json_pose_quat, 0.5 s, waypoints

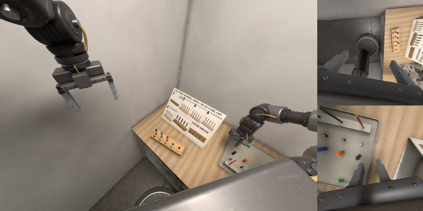R 298 -568 112, -11 8 -99, 54 84 1, 32. L 430 119 543, -8 -2 -100, 25 -97 0, 110. Base. Camera 128 -20 792, 67 -17 -72, -24 -97 0
{"right": {"position": [0.298, -0.568, 0.112], "rotation": [0.062, -0.281, -0.958, -0.022], "gripper": 0.032}, "left": {"position": [0.430, 0.119, 0.543], "rotation": [0.005, 0.991, 0.125, -0.043], "gripper": 0.110}, "base": [0.000, 0.000, 0.000]}

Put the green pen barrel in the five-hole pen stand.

{"right": {"position": [0.292, -0.663, 0.098], "rotation": [-0.053, -0.019, -0.998, 0.000]}}
